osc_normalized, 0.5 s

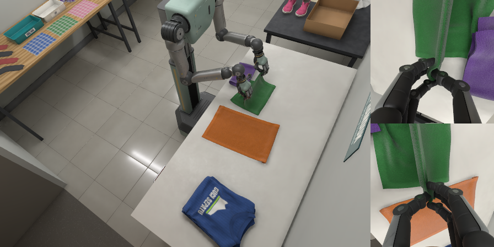R 515 -128 921, 31 0 -95, 95 -3 31, 3, tips 0 -11 144, 23 -3 145, 0 9 148, -23 -7 142. L 516 122 921, 32 -1 -95, -95 1 -32, 3, tips 0 6 142, 23 -1 145, 0 -15 148, -23 10 142. Base. Camera 892 -1108 2266, -39 37 -84, 82 55 -14

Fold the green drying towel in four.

[0.015, 0.000, -0.008, 0.000, 0.000, 0.000, 1.00, 0.000, 0.000, 0.000, 0.000, 0.000, 0.000, 0.000, 0.000, 0.000, 0.000, 0.000, 0.000, 0.015, 0.000, -0.008, 0.000, 0.000, 0.000, 1.00, 0.000, 0.000, 0.000, 0.000, 0.000, 0.000, 0.000, 0.000, 0.000, 0.000, 0.000, 0.000, 0.009, 0.001, -0.001]
